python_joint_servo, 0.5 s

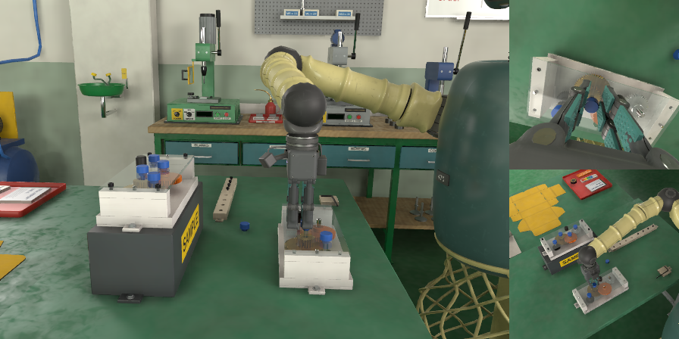R joints 107 13 82 107 105 81 -82, 590 170 949, -1 0 -100, -12 -99 0, 23. Torso joints 551. Base. Camera 761 1029 1271, -9 -97 -25, -100 8 2
arm.servo_j([1.863, 0.234, 1.427, 1.861, 1.830, 1.421, -1.433])
arm.gripper.move(0.023)
torso.move(0.551)
base.move(0.000, 0.000, 0.000)

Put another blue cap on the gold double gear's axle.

arm.servo_j([1.859, 0.233, 1.422, 1.863, 1.824, 1.415, -1.431])
arm.gripper.move(0.014)
